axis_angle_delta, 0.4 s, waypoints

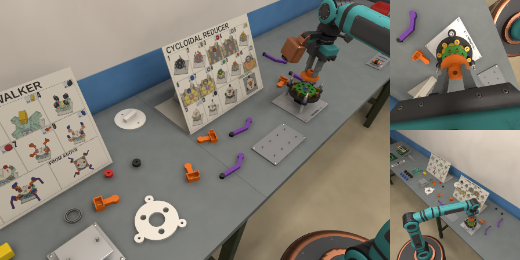R 620 -61 152, 0 1 -100, -100 6 0, 28. Base. Camera -38 772 741, 63 -36 -69, -43 -90 7

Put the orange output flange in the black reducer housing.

position: 0.0 -0.7 -3.3; rotation: -0.97 -0.11 0.22 0.3; gripper: 0.2
base: 0.0 0.0 0.0
